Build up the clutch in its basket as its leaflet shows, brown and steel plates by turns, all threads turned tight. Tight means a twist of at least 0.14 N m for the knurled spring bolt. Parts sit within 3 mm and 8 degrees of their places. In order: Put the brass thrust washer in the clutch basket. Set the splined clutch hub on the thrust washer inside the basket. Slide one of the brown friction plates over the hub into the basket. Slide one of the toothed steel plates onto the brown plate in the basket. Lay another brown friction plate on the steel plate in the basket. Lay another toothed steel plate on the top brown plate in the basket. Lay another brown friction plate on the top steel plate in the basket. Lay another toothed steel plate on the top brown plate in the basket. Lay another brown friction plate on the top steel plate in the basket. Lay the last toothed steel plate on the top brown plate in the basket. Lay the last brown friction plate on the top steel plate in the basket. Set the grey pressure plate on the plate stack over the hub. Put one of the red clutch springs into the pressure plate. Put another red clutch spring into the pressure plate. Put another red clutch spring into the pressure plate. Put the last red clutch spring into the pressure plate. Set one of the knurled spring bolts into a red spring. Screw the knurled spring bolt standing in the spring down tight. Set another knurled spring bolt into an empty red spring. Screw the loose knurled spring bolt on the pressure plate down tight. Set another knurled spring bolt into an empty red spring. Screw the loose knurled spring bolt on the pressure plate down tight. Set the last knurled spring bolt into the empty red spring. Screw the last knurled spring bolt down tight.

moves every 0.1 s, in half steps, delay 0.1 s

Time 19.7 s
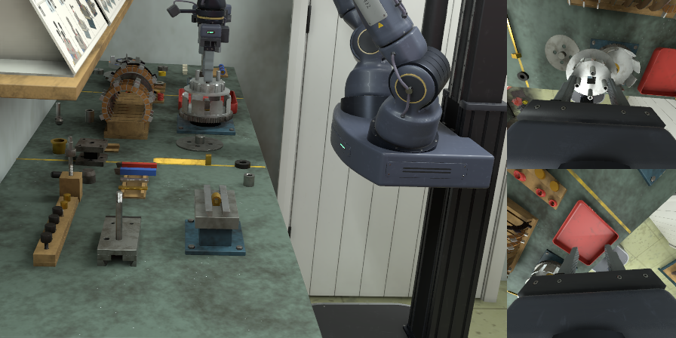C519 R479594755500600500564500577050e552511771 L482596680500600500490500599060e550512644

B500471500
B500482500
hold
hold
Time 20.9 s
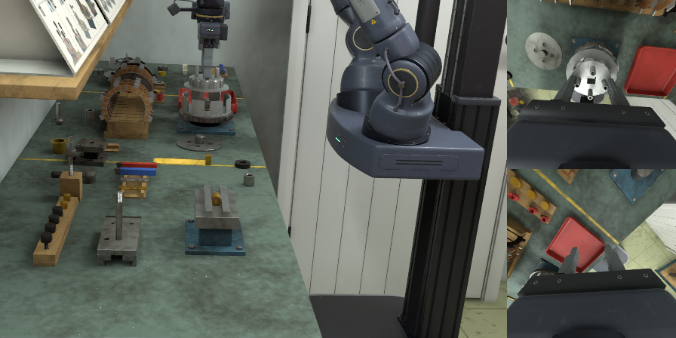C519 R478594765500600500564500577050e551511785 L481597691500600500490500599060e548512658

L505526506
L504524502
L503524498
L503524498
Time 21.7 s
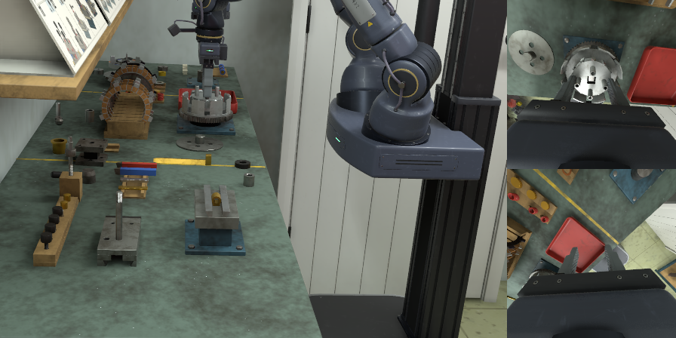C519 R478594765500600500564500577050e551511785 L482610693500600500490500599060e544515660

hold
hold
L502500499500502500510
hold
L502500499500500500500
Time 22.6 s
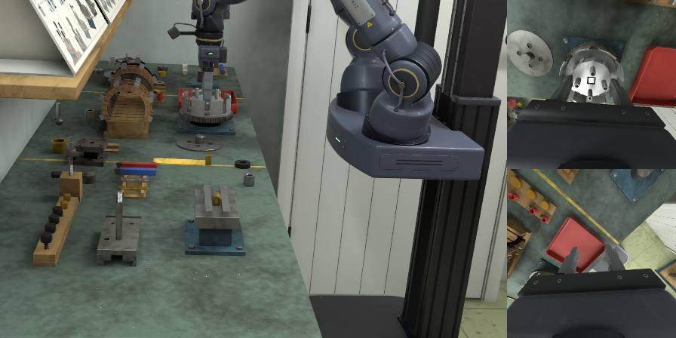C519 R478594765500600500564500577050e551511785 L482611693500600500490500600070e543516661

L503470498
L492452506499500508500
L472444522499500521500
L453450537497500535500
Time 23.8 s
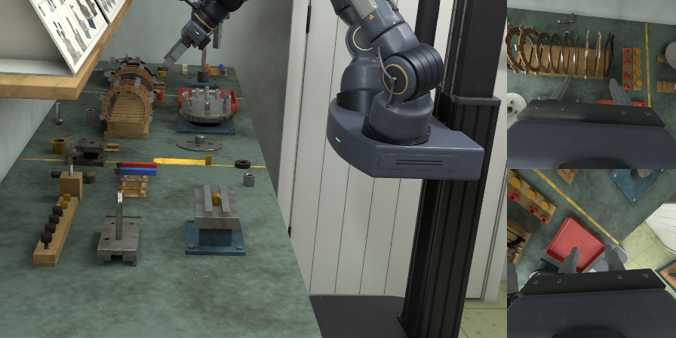C519 R478594766500600500564500577050e551511785 L452595716434575494491500600070e553516685

L489494509500500510500
hold
hold
hold
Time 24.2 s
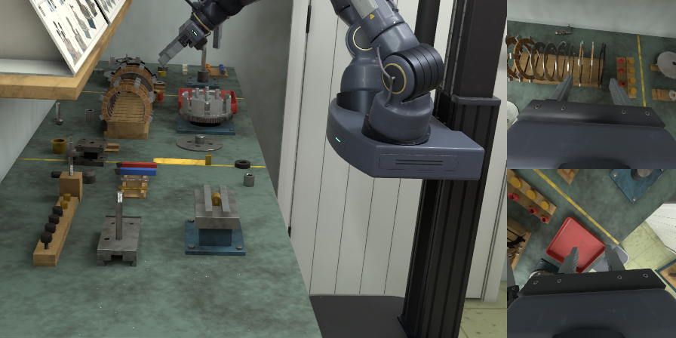C519 R478594765500600500564500577050e551511785 L449594718429571494491500600070e554518691

L502498499500500500460
L502498499500500500460
L503498498500500500460
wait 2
L502498499500500500464
hold
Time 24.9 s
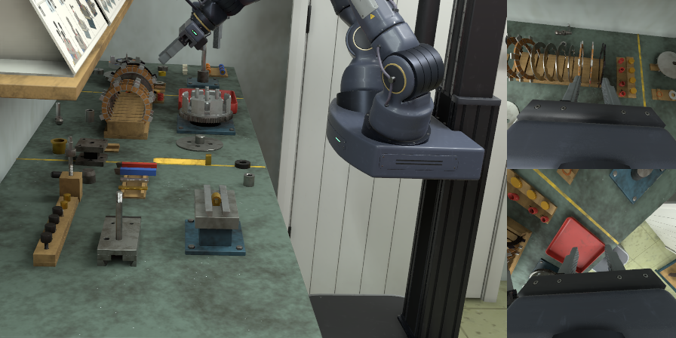C519 R478594765500600500564500577050e551511785 L450594718430571494491500600033e554518691

hold
hold
hold
L495506497
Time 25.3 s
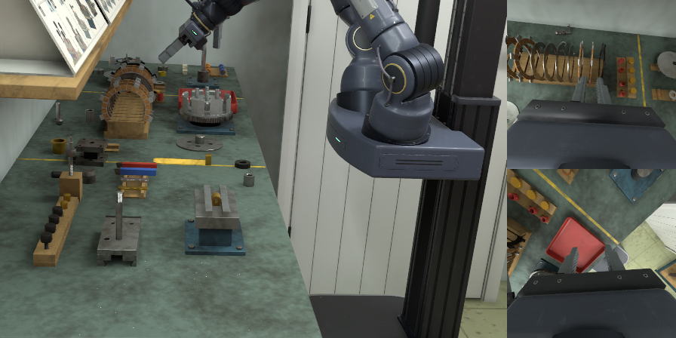C519 R478594765500600500564500577050e551511785 L450594718430571494491500600019e554518691

L483518495
L474528493
L472530494
L472530494
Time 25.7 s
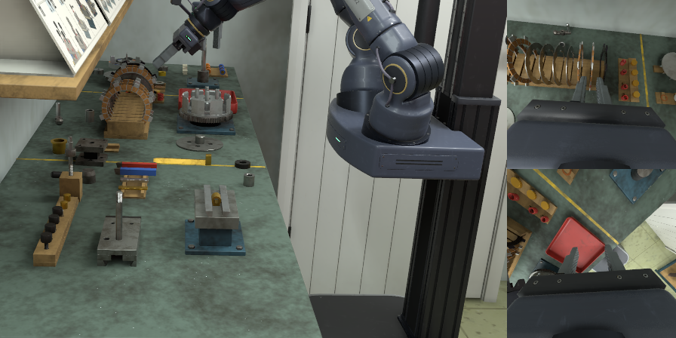C519 R478594765500600500564500577050e551511785 L445599718430571494491500600019e551521691

L475526497
L482520497
hold
hold
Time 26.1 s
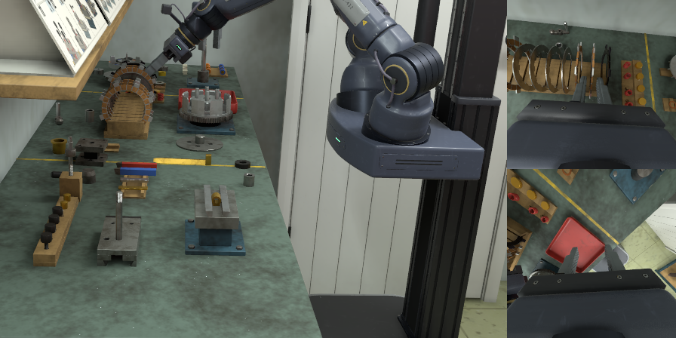C519 R478594765500600500564500577050e551511785 L440604717430571494491500600019e546527692

hold
hold
R502498499500500500490 L502498499500500500482
hold
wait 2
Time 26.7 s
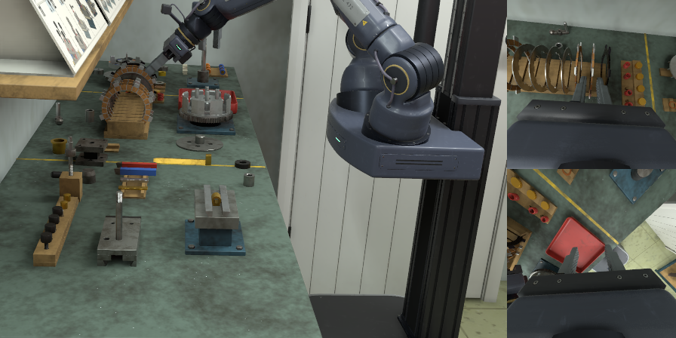C519 R478594766500600500564500577050e551511785 L440604717430571494491500600019e545527692

hold
hold
L503494498
L503478498
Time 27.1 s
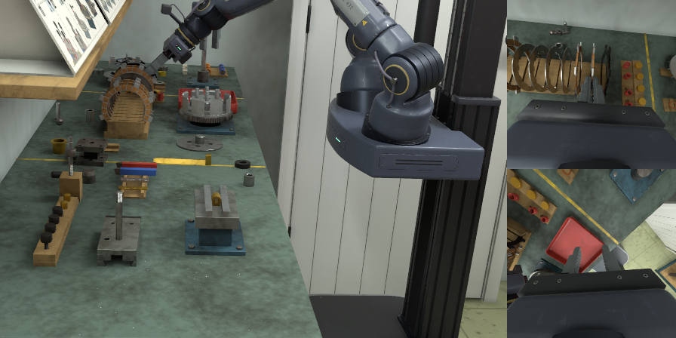C519 R478594766500600500564500577040e551511785 L440604717430571494491500600002e545527692

L507458499
L528442500
L554432503
L572428504501500502500
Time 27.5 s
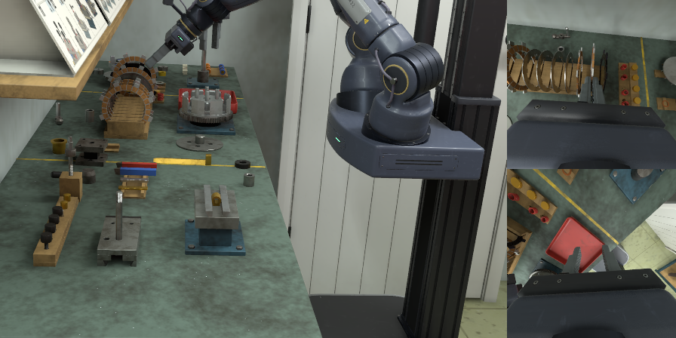C519 R478594766500600500564500577040e551511785 L442597717430571494491500600002e548523690

L580432500506502501500
L577448494518506503500
L568466486533508507500
L555486479545508508500
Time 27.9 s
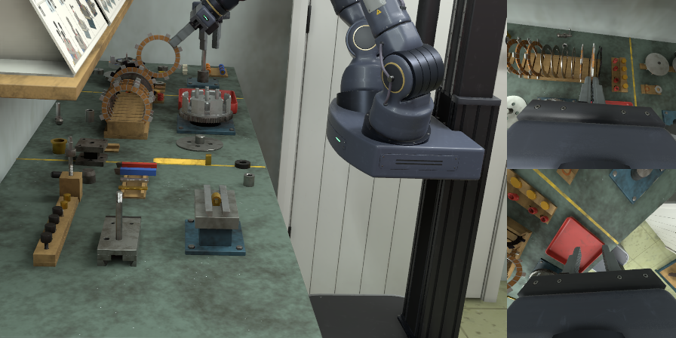C519 R479594766500600500564500577040e551511785 L458583718428570500494493600002e563509684

L544502475550506508500
L538512474550502508500
L539514472552498507500
L539514469552494507500
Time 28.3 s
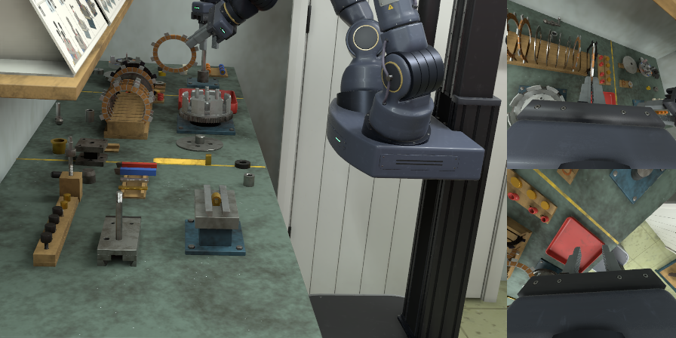C519 R478594765500600500564500577040e551511785 L468583713425560526499459591002e572502675

L538516467551492506500
L539518466552492507500e488504502
R502498493 L538518464552490507500
R504498476 L539520466552488507500
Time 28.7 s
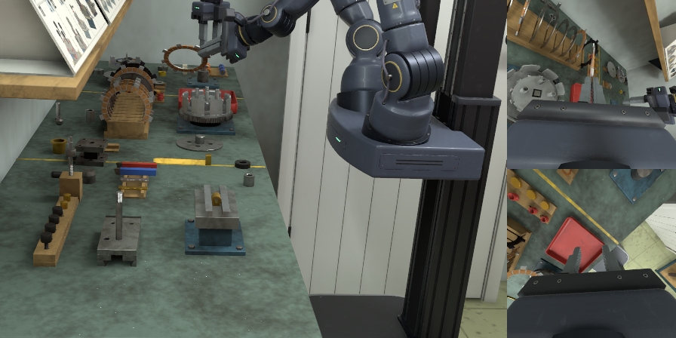C519 R478594766500600500564500577040e551511785 L476587707420543542498428569002e574502674

R505498452 L538520464549488507500
R504498422 L538522462547486508500e439530513
R504498399 L537522463547482508500e430542525
R505498388 L536526461546478509500e421556532
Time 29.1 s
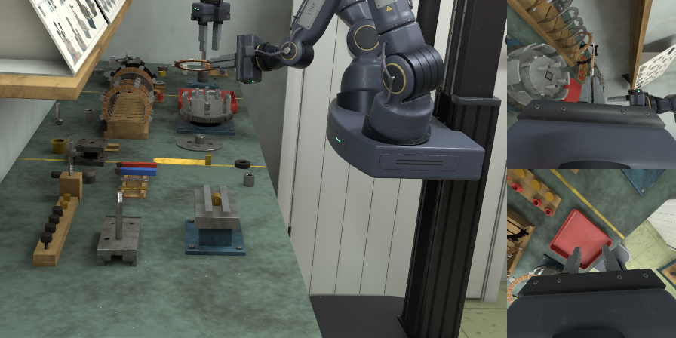C519 R479594759500600500564500577040e549511783 L484591700415525546496409542002e564506675

R507496390 L533528461543474509500e421566532
R507496387 L529526466536476510500e430566528
R507496387 L523520474526482507500e447554520
R508496388 L512510486514490504500e472530510
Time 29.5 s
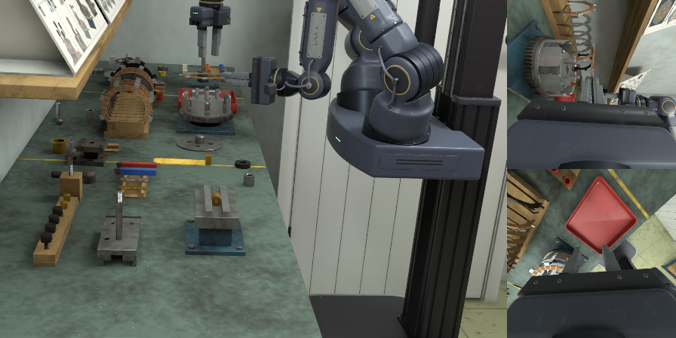C519 R480593732500600500564500577040e542512774 L492598691406504534498400507002e548518681

R507496387
R507498390
R506500393
R506510411 L503498500
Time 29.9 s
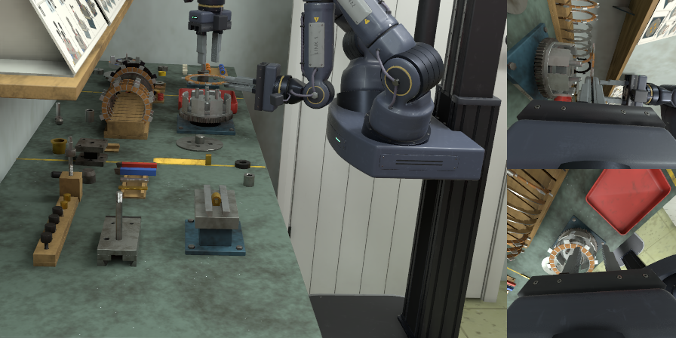C519 R481593708500600500564500577040e534515761 L493599689404500530500400501002e544522682

R505522429
R503532462
R501534489e483516495
R501522502
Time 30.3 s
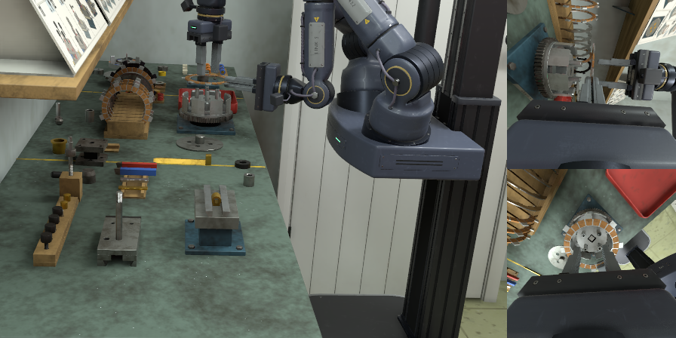C519 R482597692500600500564500577040e529518751 L493599689405500530500400501002e544522683

hold
hold
hold
R504496502500500500530
hold
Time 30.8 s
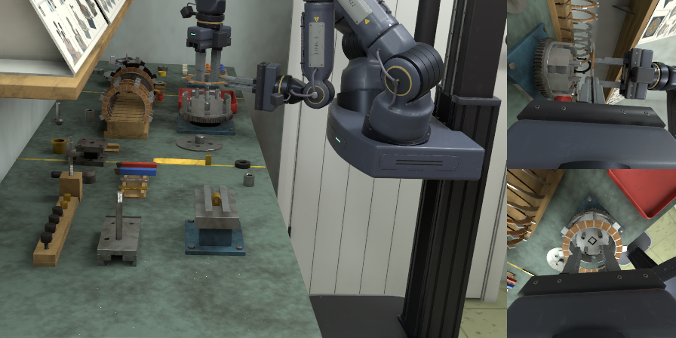C519 R482600693500600500564500577040e528520752 L493599689405500530500400501002e544522683

R504498502
hold
R503498500
hold
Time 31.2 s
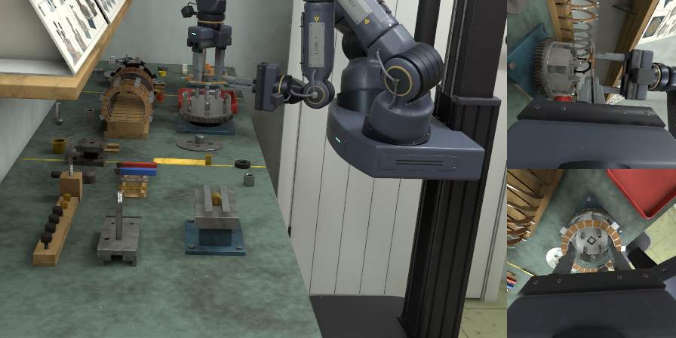C519 R482600693500600500564500577066e528519752 L493599689405500530500400501002e544522683

hold
L502498499500500500516
hold
hold
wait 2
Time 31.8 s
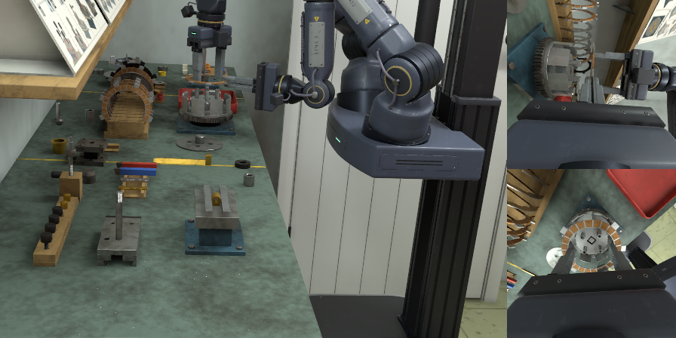C519 R482600693500600500564500577067e529519752 L493599689405500530500400501006e544522682

hold
L509498498
L521498494
R503506500 L528500493
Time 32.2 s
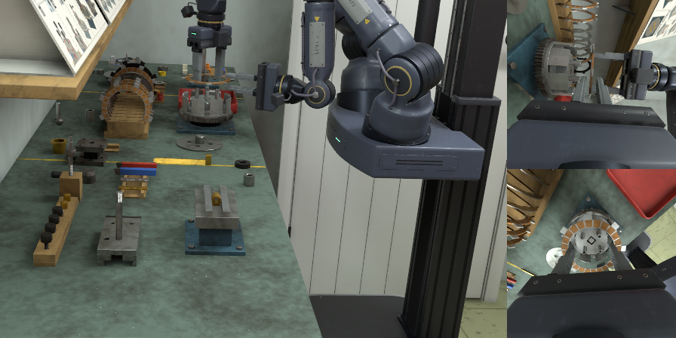C519 R482600693500600500564500577067e529519752 L494599689405500530500400501018e544522682

R501522502 L529500492
R501536502 L522498493
R500540500
R500536500
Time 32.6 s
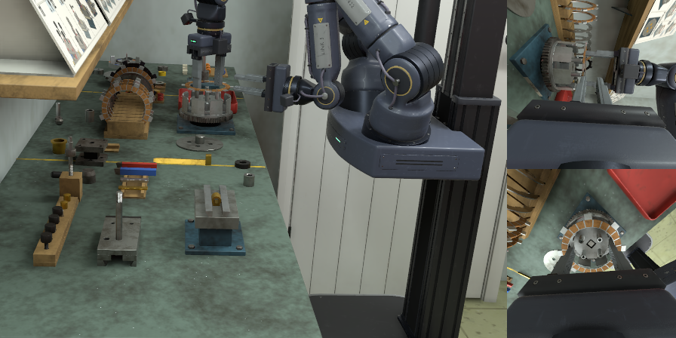C519 R482606693500600500564500577067e527520752 L499599687405500530500400501018e543523683

R503528500
R503518500
hold
hold
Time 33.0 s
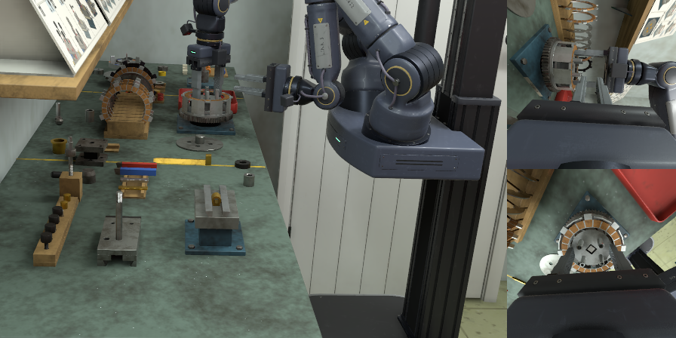C519 R482611693500600500564500577067e526522751 L499599687405500530500400501018e543523683

hold
hold
hold
L503500500
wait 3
R503500500500500500490
hold
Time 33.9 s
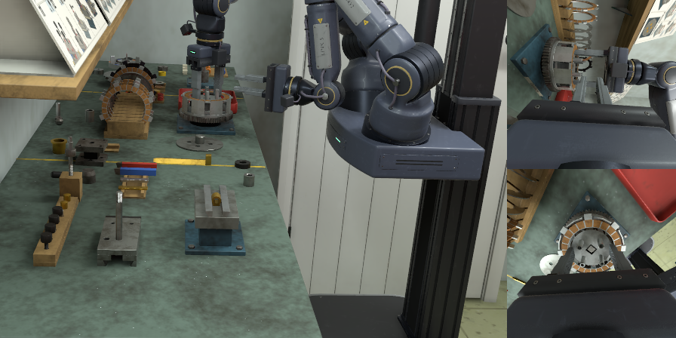C519 R482611693500600500564500577067e526522751 L499599687405500530500400501018e543523683

hold
hold
hold
R502498499
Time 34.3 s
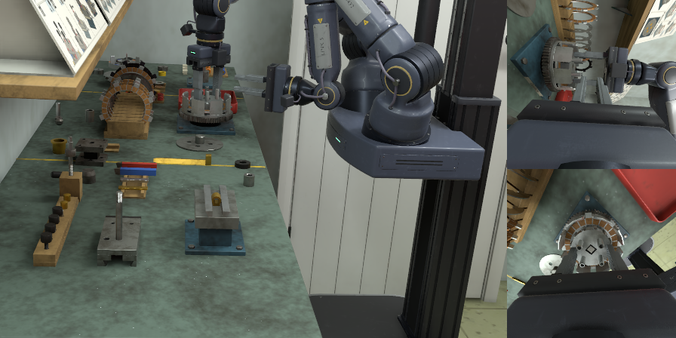C519 R482611693500600500564500577057e526522751 L499599687405500530500400501018e543523683

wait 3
R503476500500500500484
R502454506 L500498503
R501440530 L491494507489506499500
R502440560 L477492513475512494500
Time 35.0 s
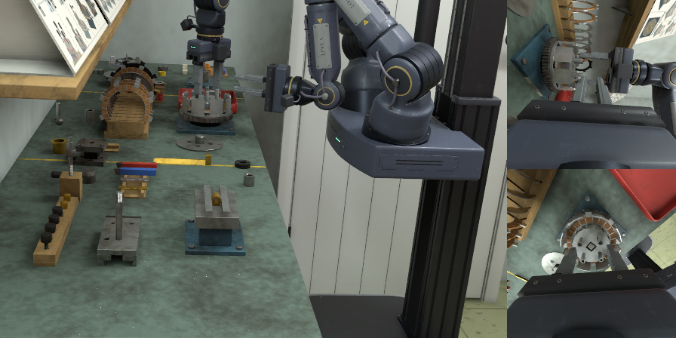C519 R482607694500600500564500577057e527521752 L499599687405500530500400501018e543523683

R500454587e533476563 L467488519464516490500e562442484
R502472601e534480568 L463488522456518489500e572440481
R502484608e537482565 L462488523453518489500e572446481
R502490608e537484560 L461492521451516490500e566458486
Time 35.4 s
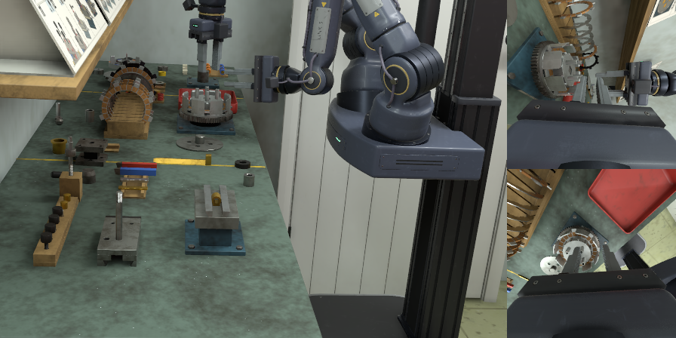C519 R482597711500600500564500577041e534515764 L492597691409514539496403526018e555512680

R501494610e538488554 L462494520450514489500e556468493
R500496612e539488548 L463496522449512487500e552476502
R501492607e538490541 L466498522450510489500e542486510
R501490604501502502500e537492537 L464498519448510490500e531496516
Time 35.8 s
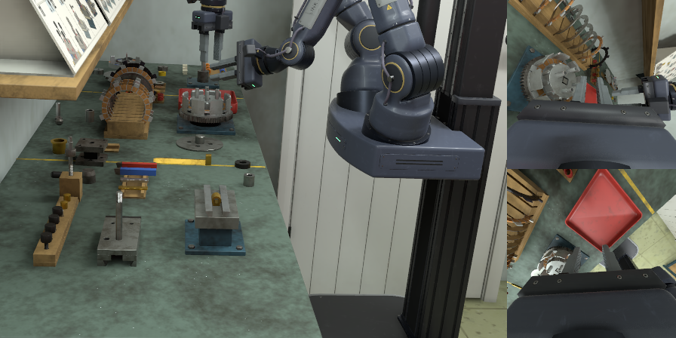C519 R481596735500600500564500577041e543512776 L483596696415536539493420559018e568505678

R502490583 L463500517448510490500
R502492554 L460500517448508490500
R500496526 L454502516448506490500
R501496507 L446502515450506489500
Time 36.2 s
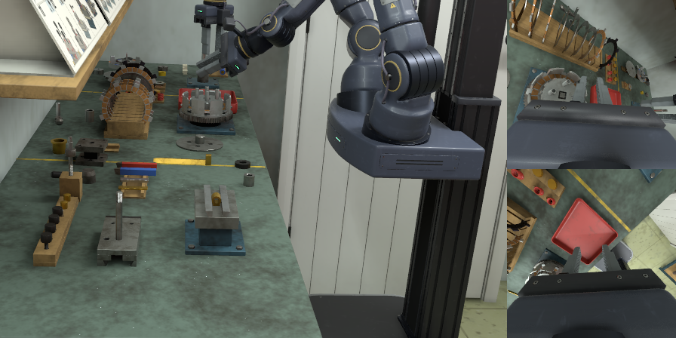C519 R481594753499600500565500576041e550510782 L474596701421555528494449586018e572505682

L433506512453502489500
L424508507454498491500
L423514506460498491500
L427518502471498492500
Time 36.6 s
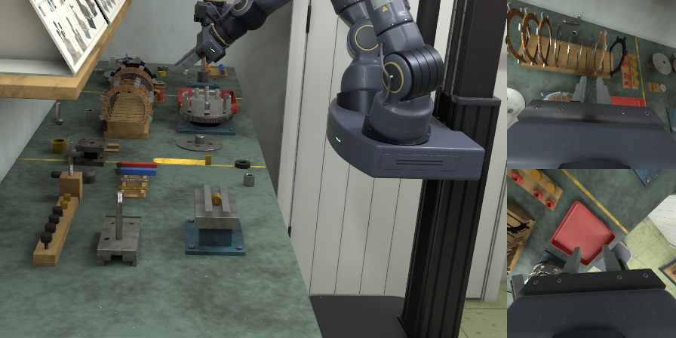C519 R481594754499600500565500576041e550510782 L462597704426567510494479598018e563510685

L438526499482496497500
L453528496492498499500
L465528497
L473524496
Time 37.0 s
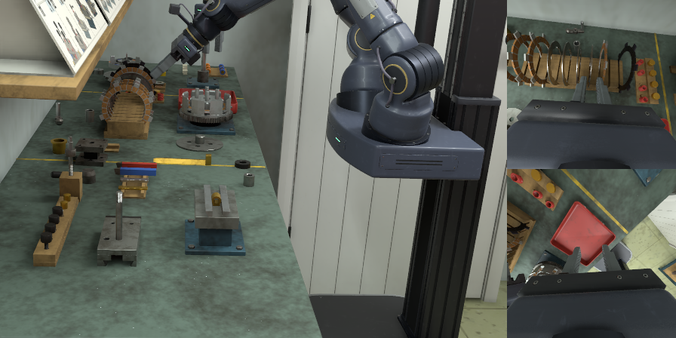C519 R481594754499600500565500576041e550510782 L445603704430571494491500600018e550520688

L486516498
L496504498
hold
L503496498
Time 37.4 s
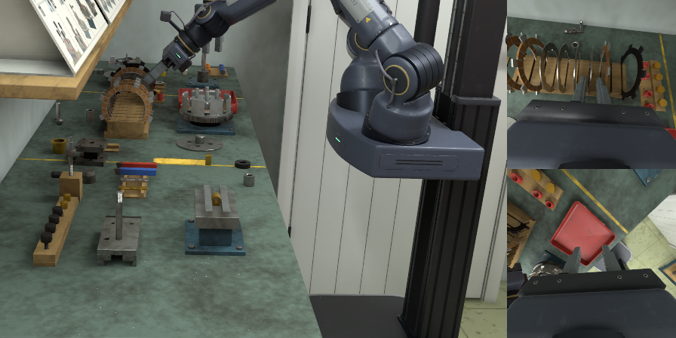C519 R481594754499600500565500576041e550510782 L441607704430571494491500600018e547523688

hold
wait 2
L503496498
hold
hold
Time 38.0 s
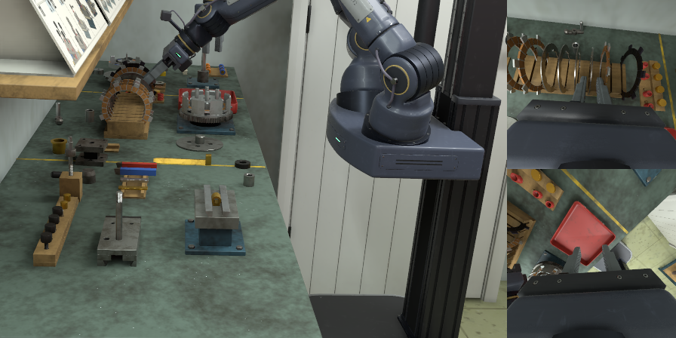C519 R481594754499600500565500576041e550510782 L441606704429571494491499600018e547523688

hold
L502498499500500500482
hold
hold
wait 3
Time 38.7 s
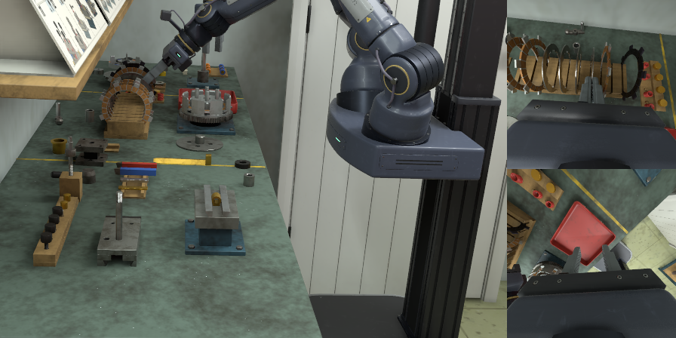C519 R481594754499600500565500576041e550510782 L441606703430571494491500600001e547523688

L503486500
L506466498
L522442498
L548430500
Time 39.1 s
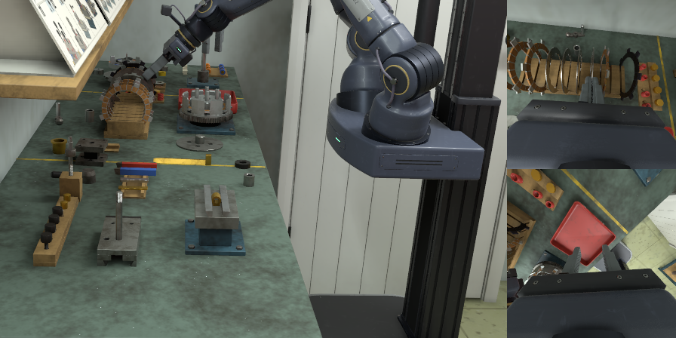C519 R481594754499600500565500576041e550510782 L442603703430571494491500600001e548521687

L572428501503500500500
L584430502507500502500
L581448499519500505500
L570474495536502507500
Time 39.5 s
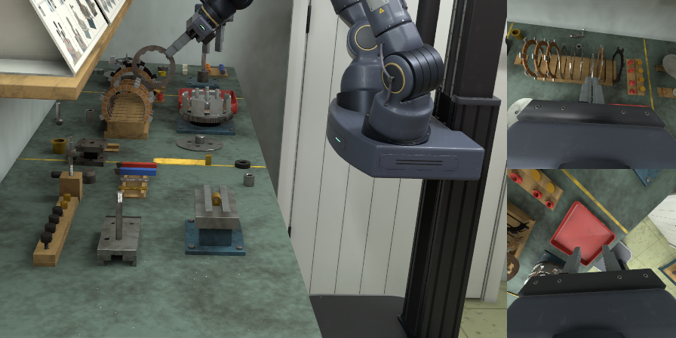C519 R481594754499600500565500576041e550510782 L457587704429570497492496600001e562509682

L558496489549500510500
L546510487553498512500
L541516488553496512500
L539514484553494512500e512498506
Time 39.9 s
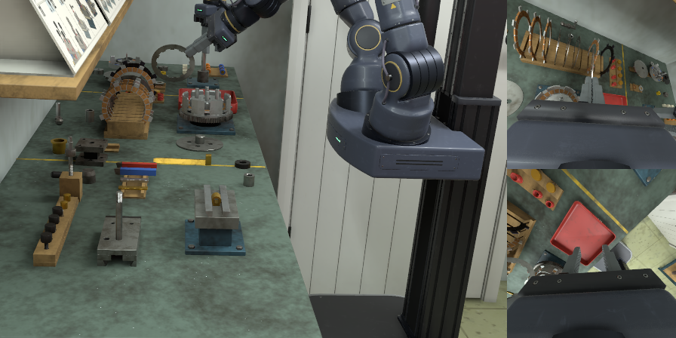C519 R481594754499600500565500576041e550510782 L469587702423561520493461592001e573502676

L540512483556492512500e502502506
L540510483554490510500e487504500
L539510482553490509500e475506494
L539510479552490510500
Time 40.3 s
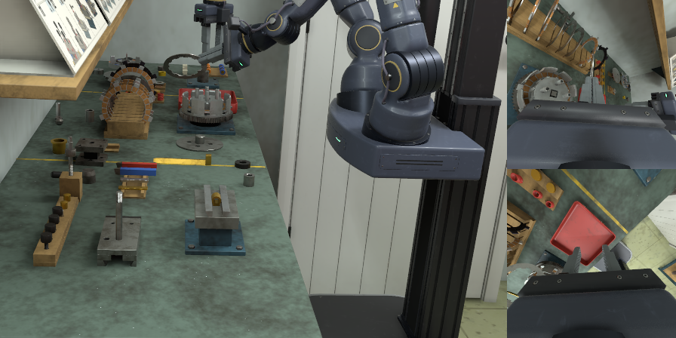C519 R481594754499600500565500576041e550510782 L477590699417543536492427568001e574502676

R503500488 L539514479553488512500
R503498465 L539514479553486512500
R503498436 L540518476553484512500e428544525
R503498411 L538522474551482513500e419560537
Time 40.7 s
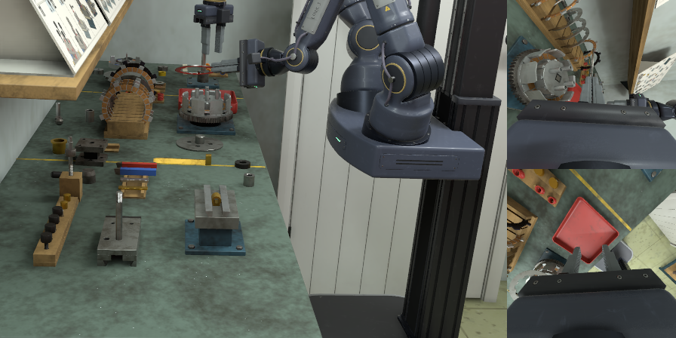C519 R481594751499600500565500576041e549510781 L485593695412523541493408538001e564506676

R503498395 L535526477546480512500
R502496391 L528524480536482510500
R503496388 L520516487523488507500
R503496385 L512508493511494504500
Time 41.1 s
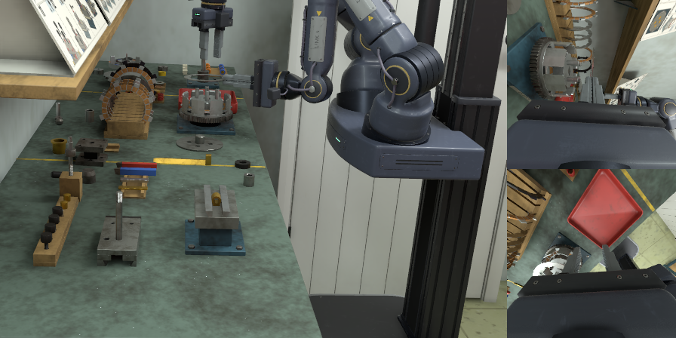C519 R481594727500600501565500576041e542511773 L492599690405503531498400503001e548519683

R504496387499498498500e457522443
R504498389e457524440
R503506401e464522439
R502516416e471522444
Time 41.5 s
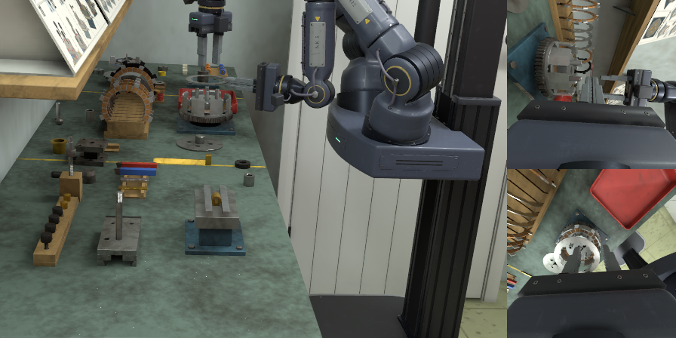C519 R482593703501600500564499577041e533515761 L493600689404501529499400500001e545522684

R502528445e477520462
R501534476e483516483
R502526496
R502512503
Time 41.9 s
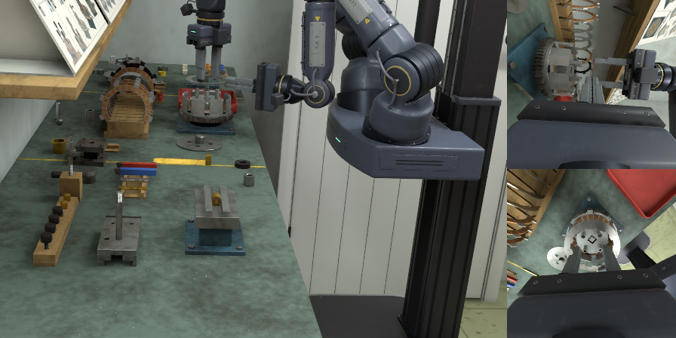C519 R482599693500600500564500577041e528519752 L493600689404501530499400500001e545522684

hold
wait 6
R502500499500500500523
hold
hold
